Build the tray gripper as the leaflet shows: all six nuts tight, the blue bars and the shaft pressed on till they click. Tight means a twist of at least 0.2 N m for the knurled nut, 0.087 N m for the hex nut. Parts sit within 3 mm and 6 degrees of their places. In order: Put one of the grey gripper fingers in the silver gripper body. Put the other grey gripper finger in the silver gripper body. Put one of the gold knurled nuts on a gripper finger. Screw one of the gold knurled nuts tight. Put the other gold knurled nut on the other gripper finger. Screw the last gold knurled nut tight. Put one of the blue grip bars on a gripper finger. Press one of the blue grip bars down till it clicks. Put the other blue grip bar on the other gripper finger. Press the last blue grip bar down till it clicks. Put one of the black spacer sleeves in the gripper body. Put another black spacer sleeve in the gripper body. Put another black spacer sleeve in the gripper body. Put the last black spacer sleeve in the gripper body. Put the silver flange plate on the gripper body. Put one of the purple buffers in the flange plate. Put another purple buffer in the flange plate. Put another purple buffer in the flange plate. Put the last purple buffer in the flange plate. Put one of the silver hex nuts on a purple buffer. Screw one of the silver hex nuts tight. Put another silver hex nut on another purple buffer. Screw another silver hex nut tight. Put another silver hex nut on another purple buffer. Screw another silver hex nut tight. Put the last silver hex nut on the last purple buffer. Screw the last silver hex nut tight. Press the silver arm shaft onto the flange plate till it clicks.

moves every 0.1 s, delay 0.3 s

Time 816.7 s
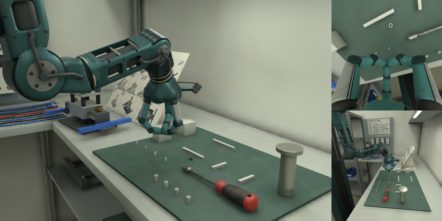C515 R498568451500600500468500405005t500490636i509505635m490506636e441519394

Ri498498498m501498498 B500500450
Ri498498498m501498498 B500500441
Ri499498498m501498499 B500500433
R500500499i499498499m501498500 B500500427
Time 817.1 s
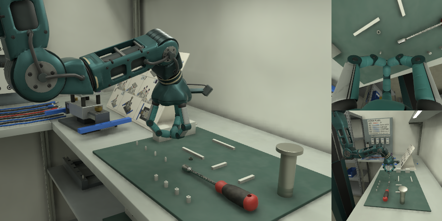C515 R505568442500600500459500409005t500489636i509505635m490506636e442519392

Ri499498499m501498499 B500500422
Ri499498499m501498499 B500500419
Ri499498499m501498499 B500500417
Ri499498499m501498499 B500500416
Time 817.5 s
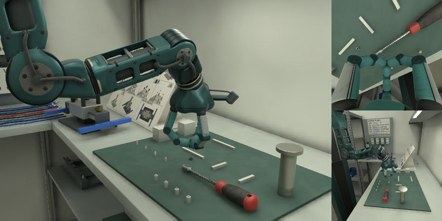C515 R516568424500600500442500418005t500489636i509505635m490506636e444519387

R500500500i499498499m501498499 B500500417
Ri499498499m501498499 B500500419
Ri499498499m501498499 B500500423
Ri499498499m501498499 B500500428
